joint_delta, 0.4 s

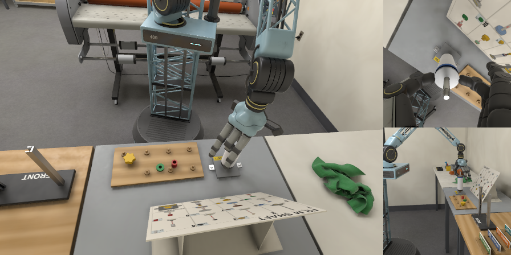R joints -57 46 -35 99 35 47 42, 647 362 177, 0 0 -100, 80 -60 0, 48, tips 0 -38 161, 30 98 175, 0 34 161, -30 101 174. Torso joints 580. Base. Camera 1073 194 701, -66 0 -75, -13 99 11

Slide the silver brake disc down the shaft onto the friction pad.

R500500500501500500500501t500499501i500500500m500501502r500500500 B500500500
